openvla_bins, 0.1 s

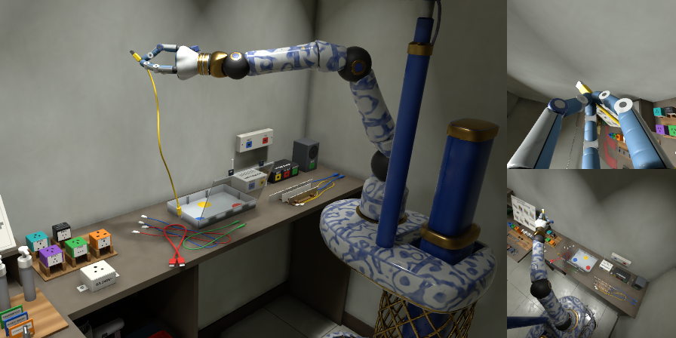R -295 -296 1246, -99 -6 8, -5 98 17, 0, tips 0 -6 147, 7 4 148, -8 3 148. Base. Camera 1556, 5 -93 -36

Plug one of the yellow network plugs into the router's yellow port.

128 128 128 128 128 128 1 128 128 128 128 128 128 128 128 128 128 128 128
